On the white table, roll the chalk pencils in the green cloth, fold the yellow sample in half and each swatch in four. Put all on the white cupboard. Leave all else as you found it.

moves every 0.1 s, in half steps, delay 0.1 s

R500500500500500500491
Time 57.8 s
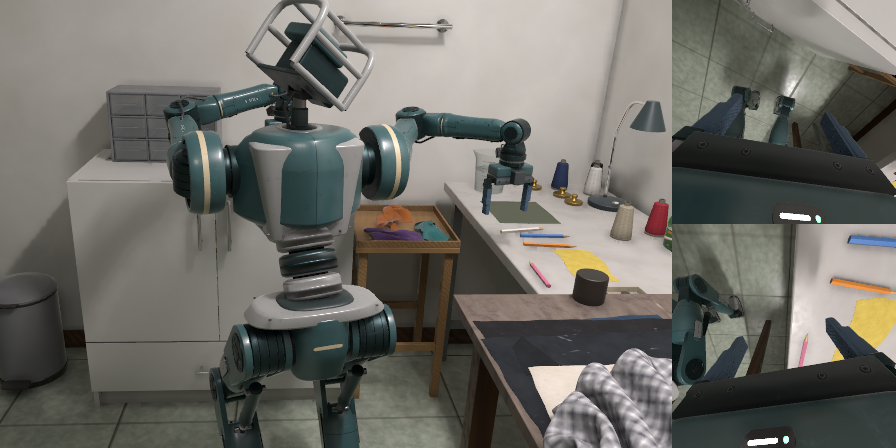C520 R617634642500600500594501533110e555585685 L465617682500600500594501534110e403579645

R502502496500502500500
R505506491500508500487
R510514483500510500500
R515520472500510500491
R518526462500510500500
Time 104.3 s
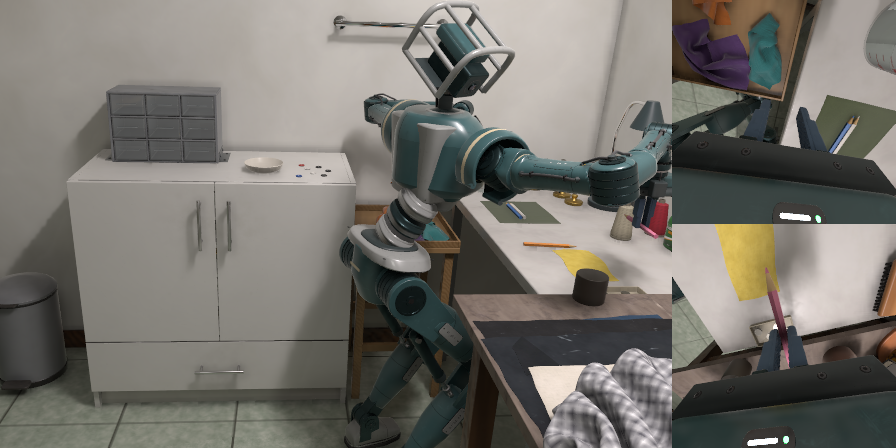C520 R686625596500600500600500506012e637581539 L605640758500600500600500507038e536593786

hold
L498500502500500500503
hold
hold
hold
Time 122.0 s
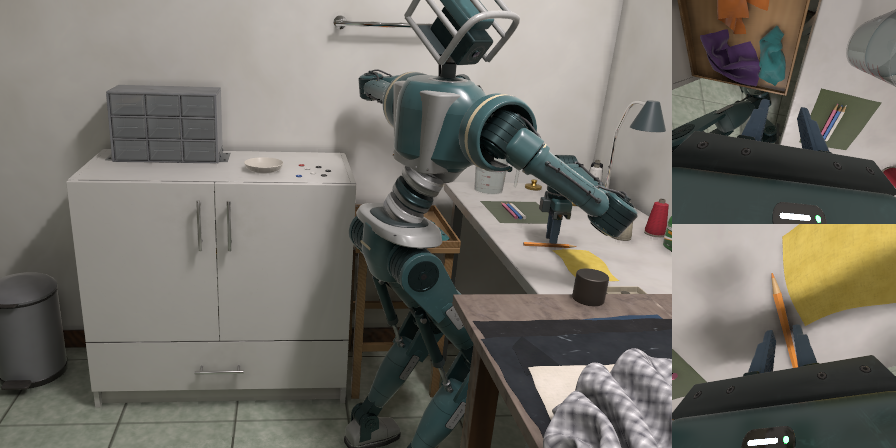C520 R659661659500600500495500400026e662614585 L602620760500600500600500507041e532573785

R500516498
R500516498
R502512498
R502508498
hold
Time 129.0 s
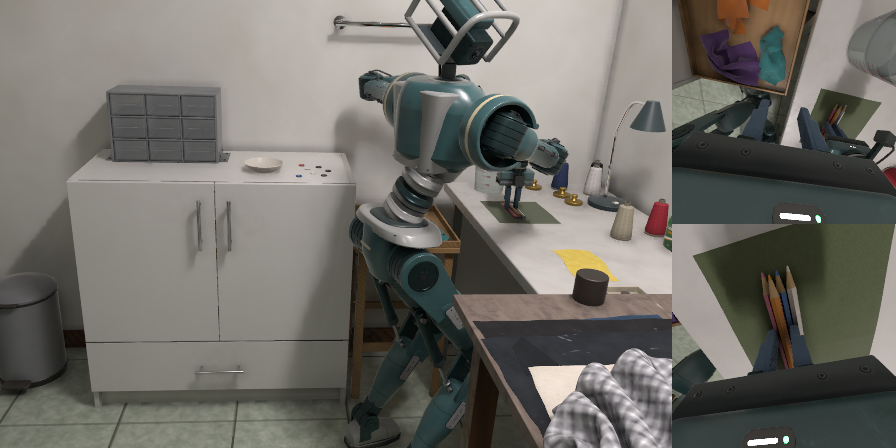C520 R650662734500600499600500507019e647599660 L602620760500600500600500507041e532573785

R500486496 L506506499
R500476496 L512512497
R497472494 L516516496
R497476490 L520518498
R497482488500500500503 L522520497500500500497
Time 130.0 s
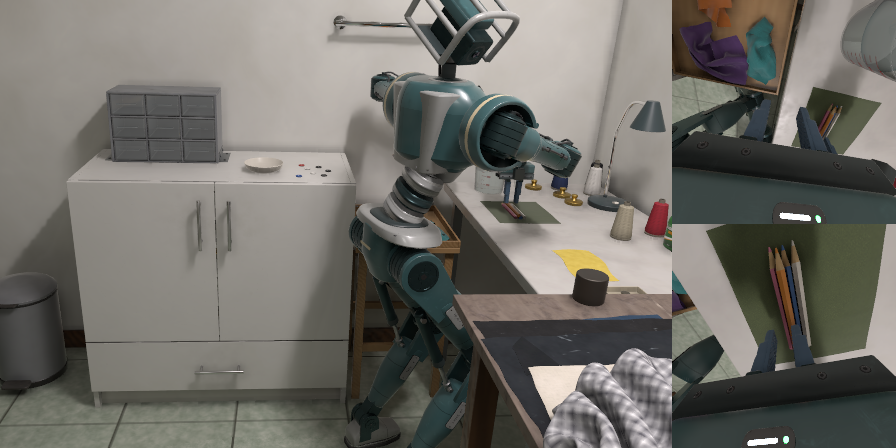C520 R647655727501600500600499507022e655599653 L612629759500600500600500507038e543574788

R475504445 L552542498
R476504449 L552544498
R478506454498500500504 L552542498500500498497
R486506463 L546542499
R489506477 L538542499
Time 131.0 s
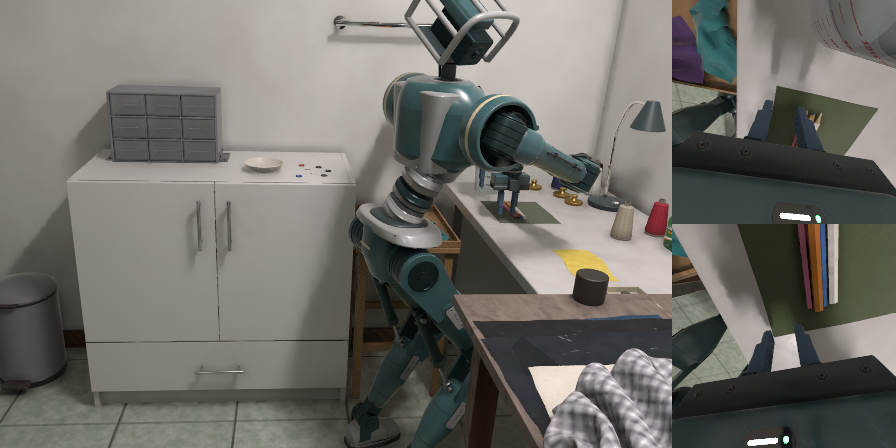C520 R639659709501600499600499507030e661605639 L634651758500600500600500507032e567582788

R502508500 L504528502
L502528500
L502524500
L500518500
L500510500
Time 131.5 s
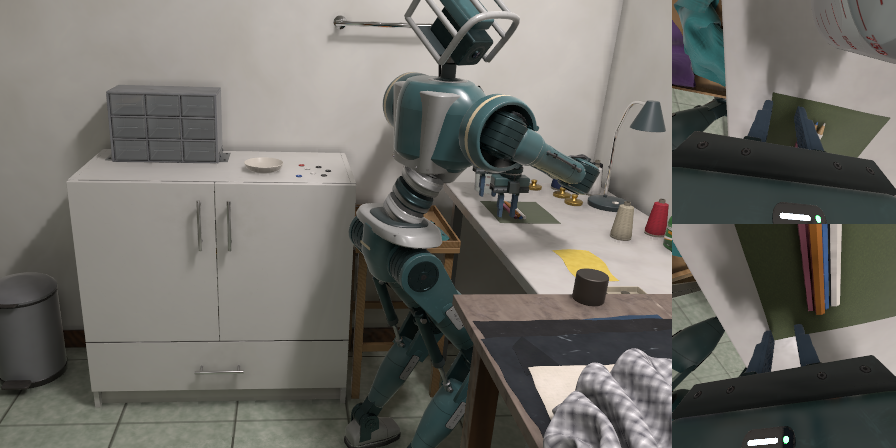C520 R639661709501600499600499507030e661606639 L635659758500600500600500507032e569584788

L500504500
hold
hold
R500504500 L500502500
R500506500 L500506500
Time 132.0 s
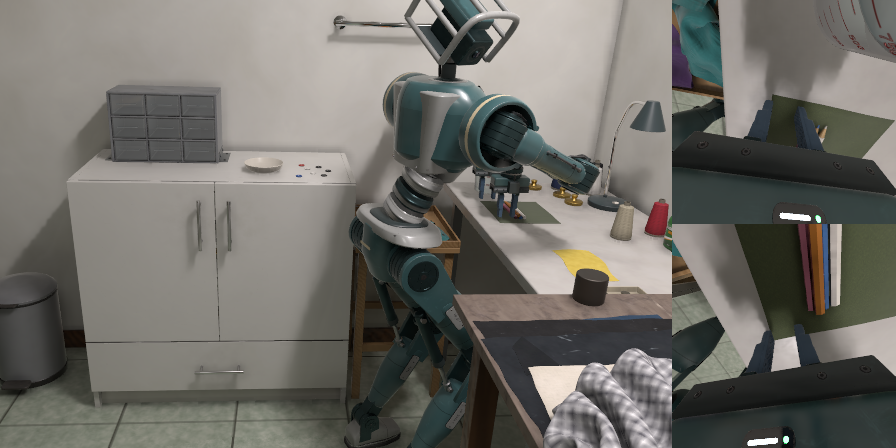C520 R639661709501600499600499507030e661606639 L635660758500600500600500507032e569585787

R500510498 L502510502
R498512498 L502512502
R498514498 L500512500
R500512500 L500512500
R500510500 L500510500
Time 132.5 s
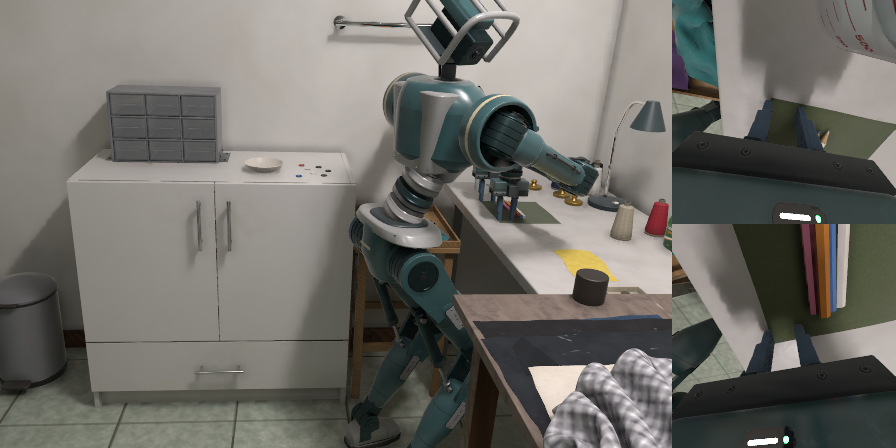C520 R639664709501600499600499507030e660607638 L635663758500600500600500507032e570586787

R500506498 L500506500
R500504498 L500506500500500500497
L500506500500500500496
R500504500500500500500
hold
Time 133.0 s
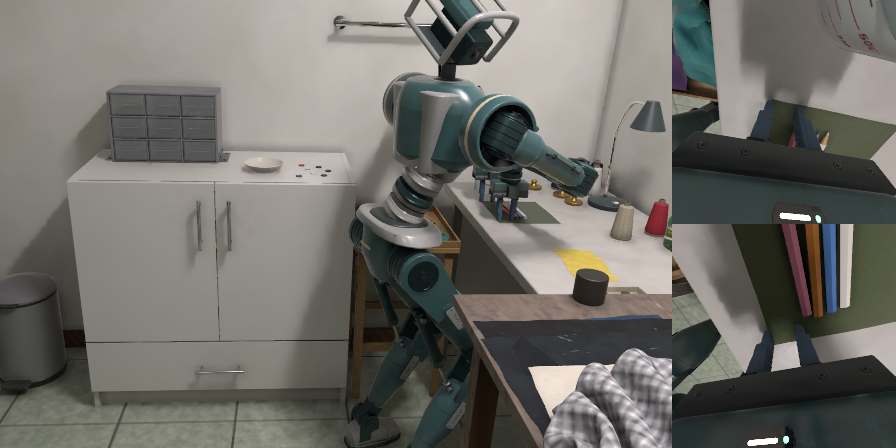C520 R639665709501600500600499507030e660607638 L635664758500600500600500507028e570586787

hold
hold
R500504500500500500496 L500506500500500500497
L500506500500500500508
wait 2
R502504500500500500497 L500506500500500500496
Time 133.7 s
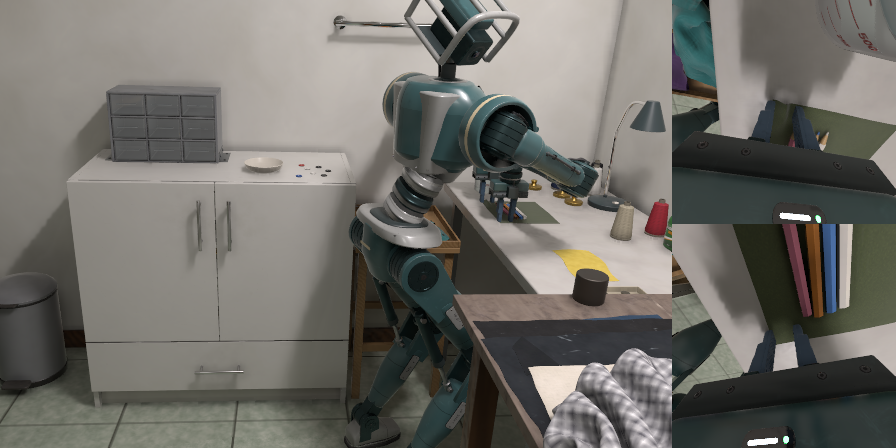C520 R639665709500600500600500507026e660608638 L635664758500600500600500507026e570586787

hold
hold
hold
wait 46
R502504500500500500496 L500506500500500500496
hold
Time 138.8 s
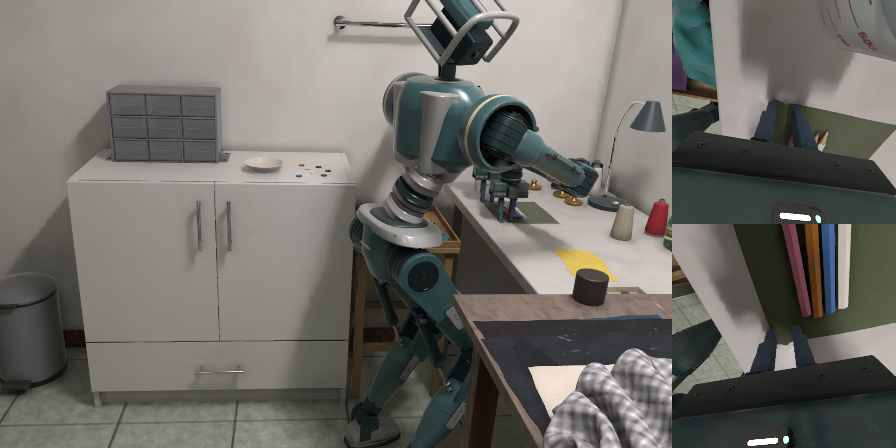C520 R639665709500600500600500507023e660608638 L635664758500600500600500507022e570586787

hold
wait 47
R500504500498500500496 L500506500498498500496
hold
L498506500500500500500
hold
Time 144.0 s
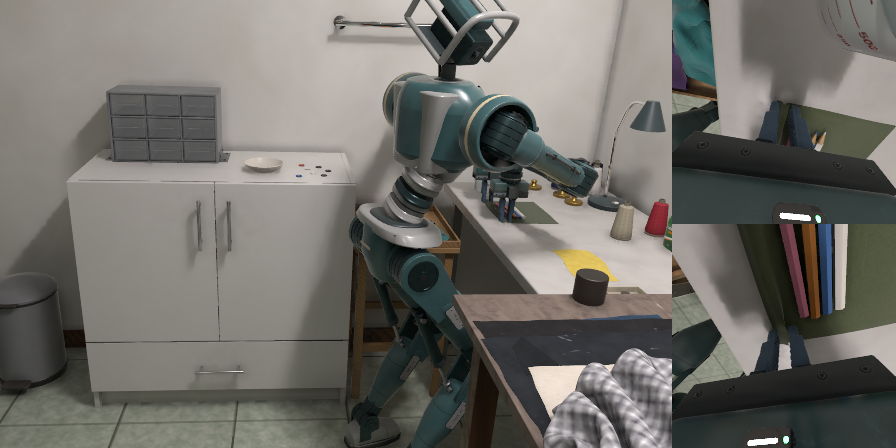C520 R639665709500600500600500507015e660608638 L635664758500600500600500508015e570586787

R502504500500500498496 L498506502500500500496
hold
R500504500500500500500
hold
R500504500500500500497 L500506500500500502497
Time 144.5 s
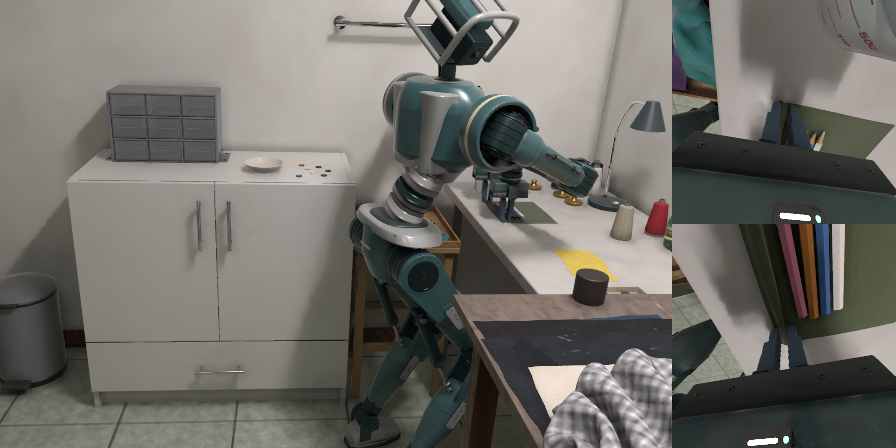C520 R639665709500600500600500507011e660608638 L635664758500600500600500507011e570586787

L500506500500500502506
hold
hold
R502504500500500500497 L498506500500500500497
hold
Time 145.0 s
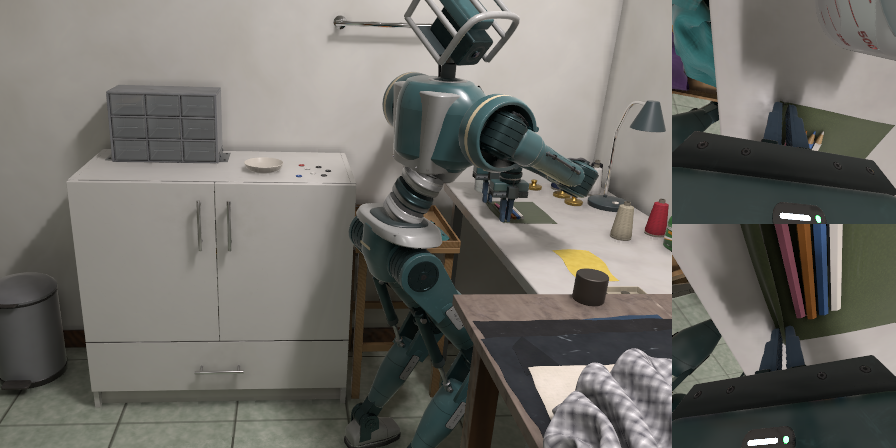C520 R639665709501600500600499507006e660608638 L635664758500600500600500507007e570586787

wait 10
R502502500 L500502502
R502498500 L500500502
R504492500 L502494502
R506488499 L502488502
R506486499 L504486500
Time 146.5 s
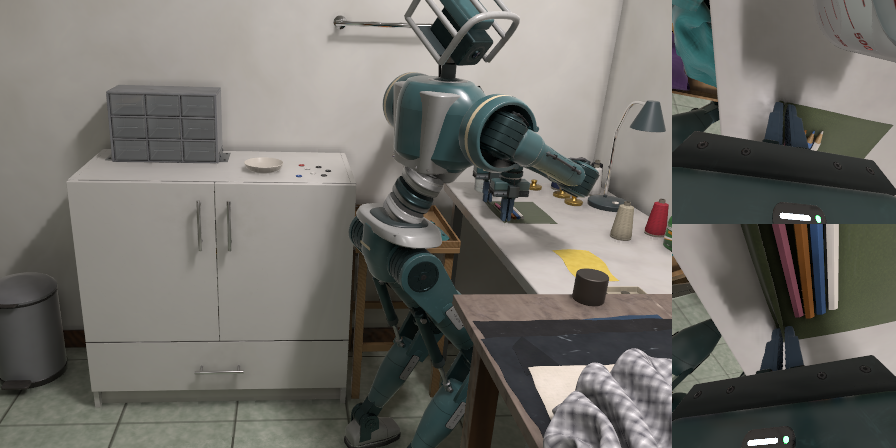C520 R639664709500600500600500507006e661607638 L636663758500600500600500507006e570586787

R506488501 L504488500
R506490501499500506500 L506490501498500504500
R506490501499500510500 L506490501499500510500
R508490501499500510500 L508490501499500512500
R510492499499500512500 L510490501499500510500
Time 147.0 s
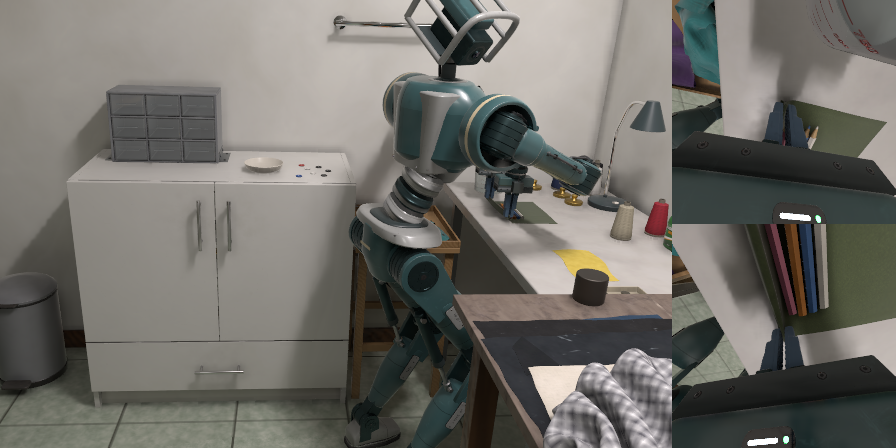C520 R641660709496600500600504507006e662606637 L637659758495600500600505507006e572585787

R512492501499500512500 L512492501499500510500
R512494501499500512500 L512494501499500512500
R512494501499500510500 L512496503501500512500
R510496501499500510500 L512496503499500510500
R510498501499500512500 L512498501499500512500
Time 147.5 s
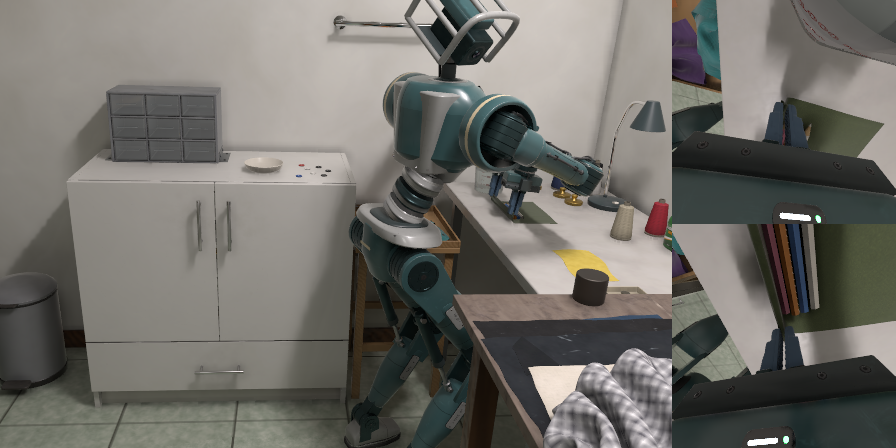C520 R644658709485599499599515507006e662606636 L640658759484599499598516507006e580585785

R510500501498500514500 L512500501500500514500
R512502501498500514500 L512500501500500514500
R510500501499500512500 L510500503499500512500
R512498501499500512500 L510500503499500512500
R512500501500500514500 L510500501499500512500
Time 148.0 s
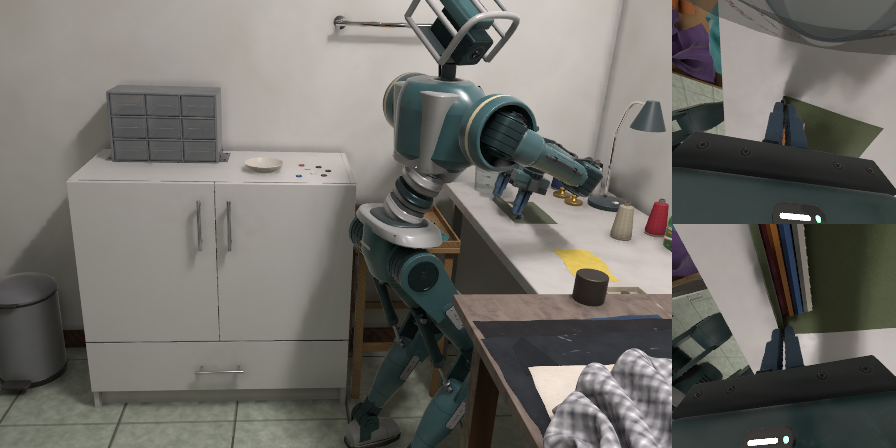C520 R647658710473596498596527507006e662606636 L643657759472596498596528507006e589586781

R510500501500500514500 L512500501500500514500
R510500501497500512500 L512500501500500514500
R510500501497500512500 L510500501499500512500
R512500503499500512500 L510502503499500512500
R512502501499500512500 L512504503499500512500
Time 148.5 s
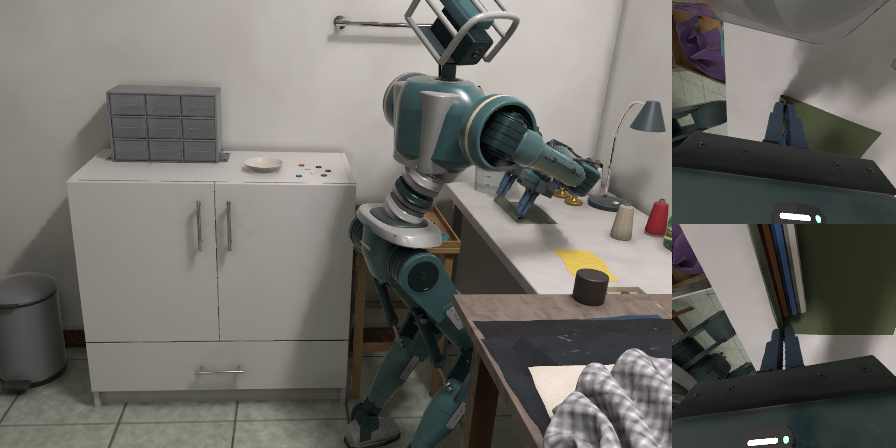C520 R651658710460592497591540506006e661606638 L646657759460592497591540507006e597587777

R510504501499500512500 L510504501499500512500
R510504501499500512500 L510504501499502512500
R510504501499500512500 L508504501501500512500
R506502499499500512500 L506504501501500512500
R502500500497500510500 L504502500499500510500
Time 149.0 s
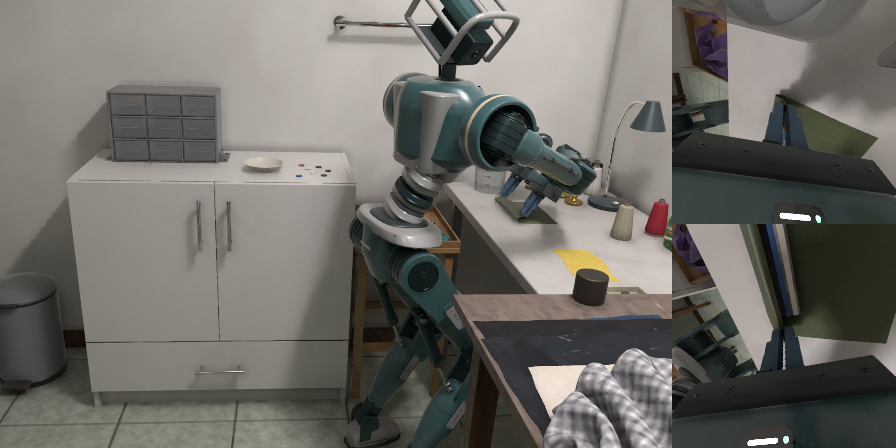C520 R653659710450586497586551506006e660606640 L649658759449586497586551507005e605589770

R500500500499500506500 L502500500499500506500
hold
hold
R504500500500500500511 L502500500500500500511
hold
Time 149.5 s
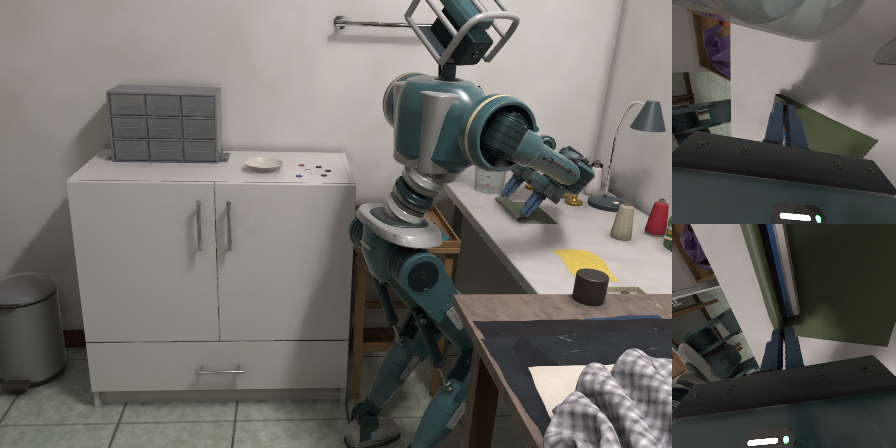C520 R653659710446584496584554506006e659606642 L649658759446584496584554506005e608590768

R502500502 L502500500
hold
hold
hold
hold
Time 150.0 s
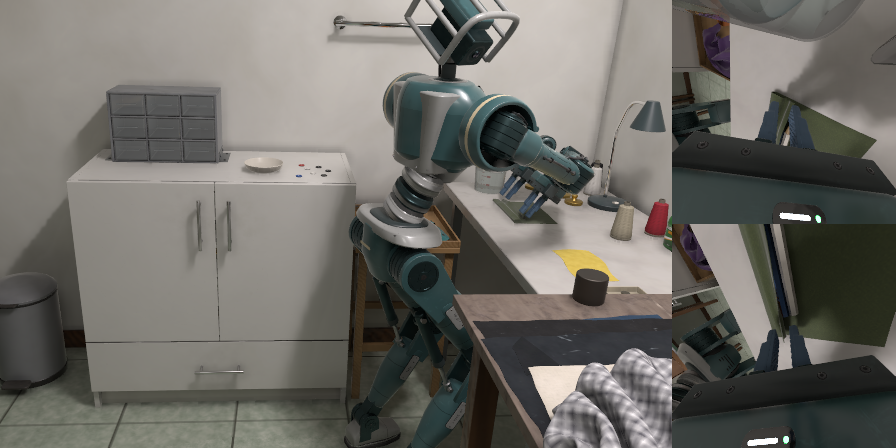C520 R654659710446584496584554506017e659606642 L650658759446584496584554506016e608590767

hold
R502500500 L502500502
R506502499500500498500 L506500501500500498500
R510502501 L508502501
R512502501500500498500 L510502501500500498500
R512502501500500498500 L514504500500500498500
R514504500500500498500 L516504500502500498500
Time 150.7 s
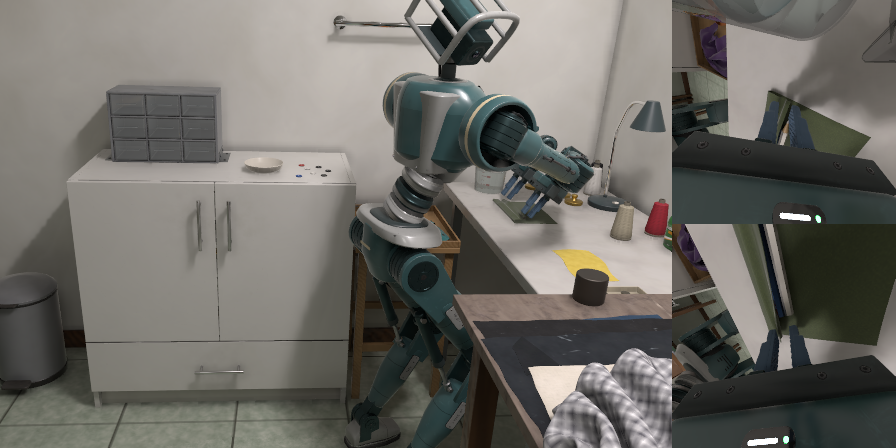C520 R656659710447585496585553506017e659605643 L651658760447585496584553506016e609590766

R516504502500500498500 L516504500502500498500
R516502502500500496500 L516502502500500498500
R514502502 L514502502500500496500
R512502501502500498500 L512502501
R508502501502500498500 L510502501
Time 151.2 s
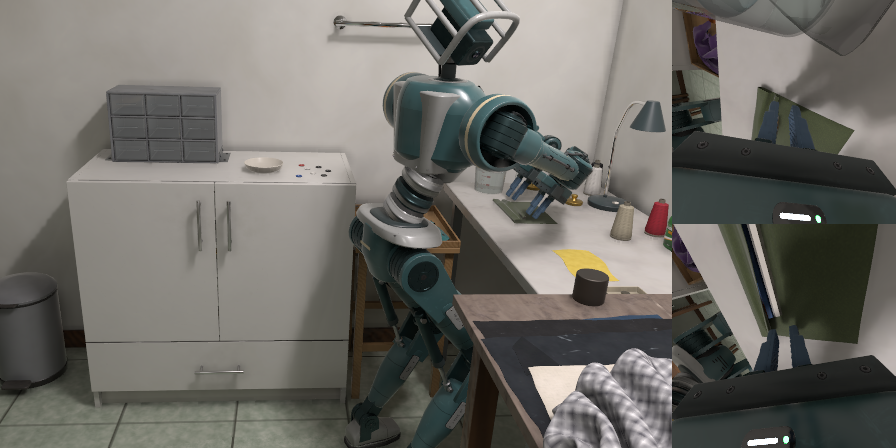C520 R660660711449586496586551506017e658604645 L656659760449586496586551507016e612591763

R508502499 L506502501500500498500
R504502502500500498500 L502502500
hold
hold
hold
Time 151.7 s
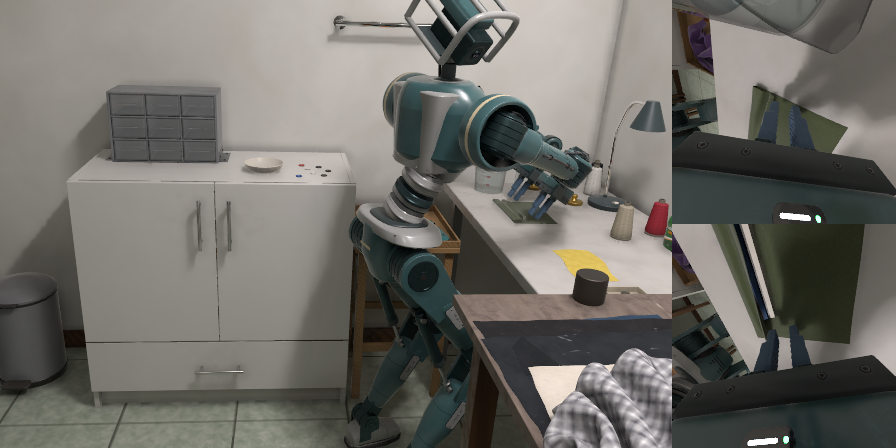C520 R662661711451587496587550506017e658603645 L657660760450586496586550507016e613591762

hold
R504496500500500496500 L506496501501500494500
R510494499501500490500 L510492501501500490500
R514490500503500488500e515488488 L514488502501500488500
R518488502501500488500 L518488502501500488500
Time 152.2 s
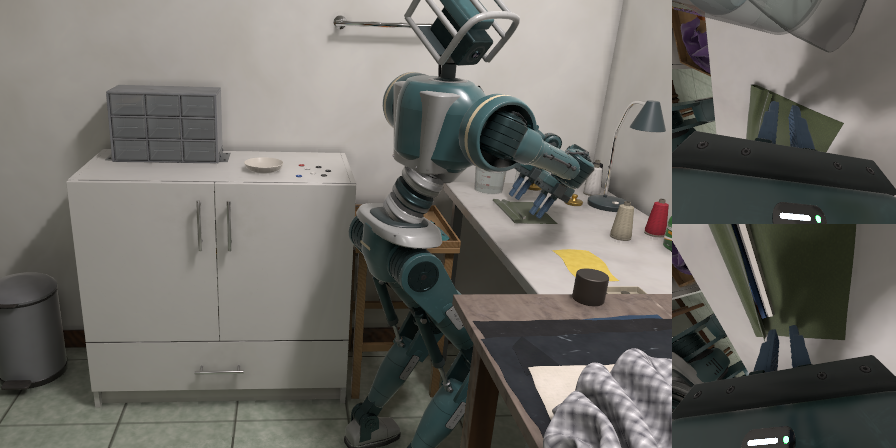C520 R663660711455589496589545506017e659603644 L659659760454589497589546507016e612590764

R520488502501500488500 L520490502501500488500
R520492502501500488500 L520494502501500488500
R520498502500500486500 L520498502502500486500
R521502504502500484503 L520502502502500484503
R520504502502500484500 L520504502500500484500
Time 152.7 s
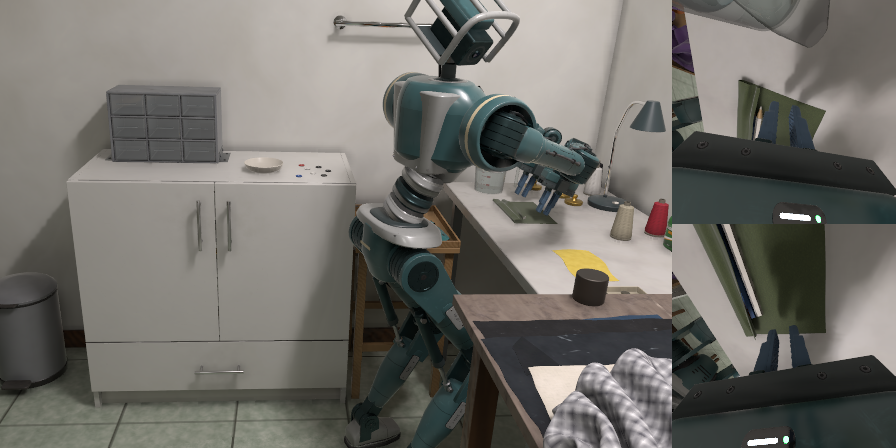C520 R669658711467594497594534507017e661600643 L664657760466594498594534507016e611588766

R520506502502500484500 L522506501500500484500
R520508502502500484500 L520508502502500484500
R520508502502500484505 L520508502502500484500
R520508502500500484500 L520506502502500484500
R520506502500500484500 L518506500500500482503
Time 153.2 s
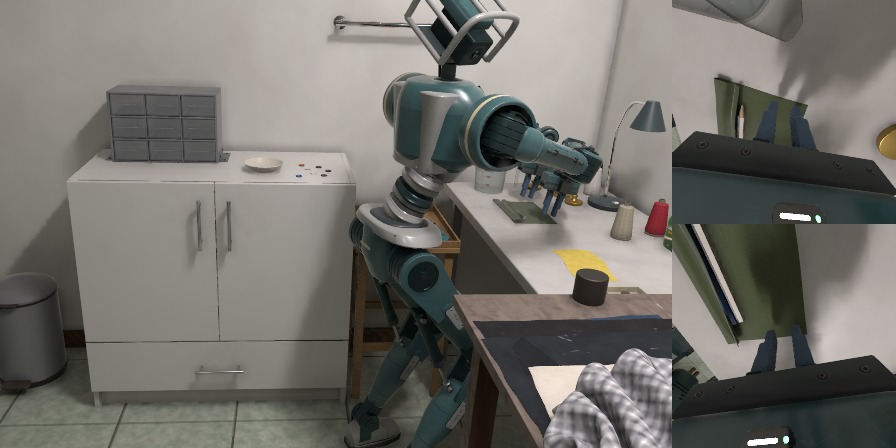C520 R674660711482598499598518507022e663599641 L670659761481598499598519507019e608588768

R516506502502500484500 L516506502500500482500
R514506500502500482500 L514506502502500484500e487494512
R512504501502500484500 L512504499502500484500
R510502501502500486503 L510502499500500484500
R504502502501500490500
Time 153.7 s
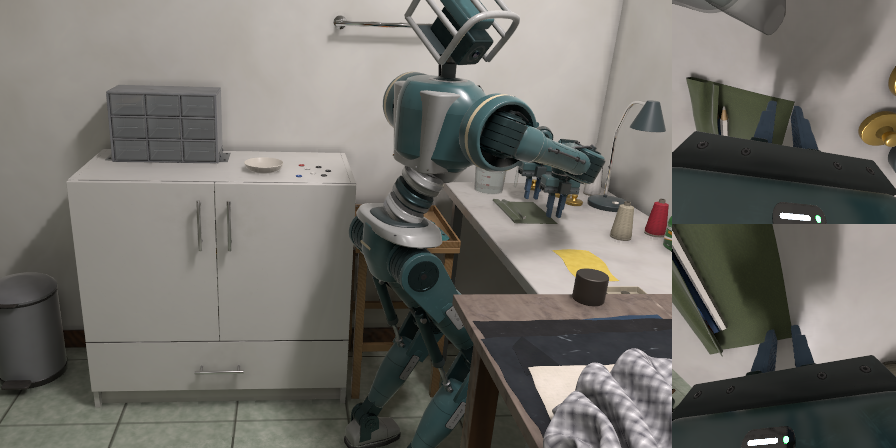C520 R678661712497600500600503507022e664598640 L674660761497600500600503508022e604587771

hold
R500500500
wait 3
R500502498 L500504500
R500506498 L500506500
R500510498 L500510500
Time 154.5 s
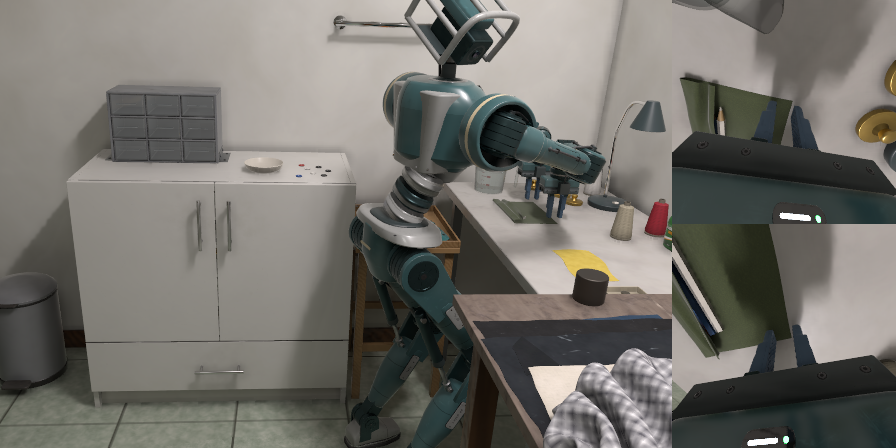C520 R679661712500600500600500507025e664598639 L675660761500600500600500507022e603588772

R500512498 L500512500
R500514498 L500512500
R500514498 L500512500
R500510500 L500510500
R500506500 L500506500
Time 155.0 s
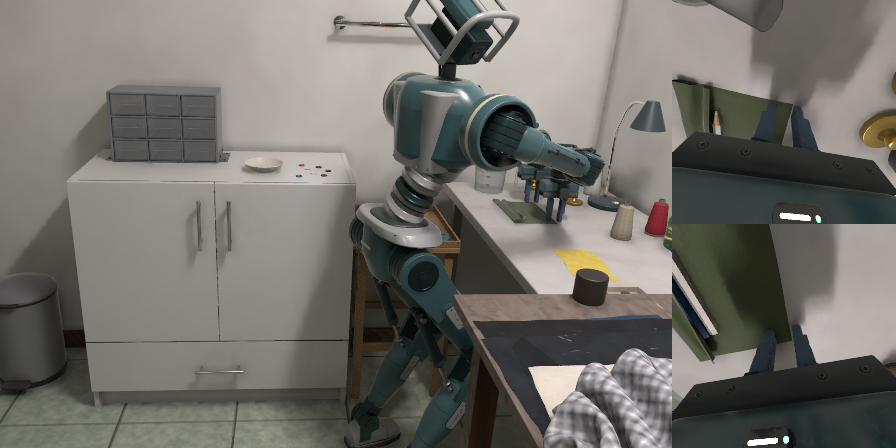C520 R679665711500600500600500507025e663600639 L675663761499600500600501507022e603589772

L500506500
hold
hold
R502504500500500500494 L500506500500500500495
hold
hold
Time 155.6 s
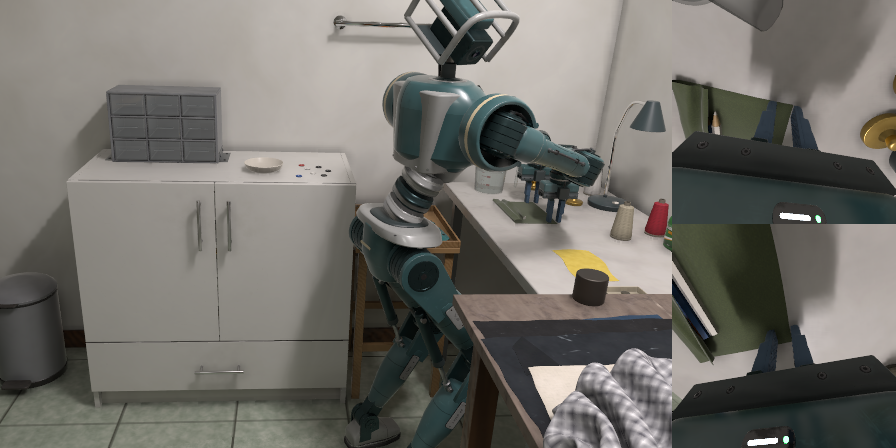C520 R679665711500600500600500507019e663600639 L675663761499600500600501508018e604589771

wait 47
R500504500500500500493 L500506500500500500494
hold
hold
hold
R502504500500500498496 L500506500500500500496
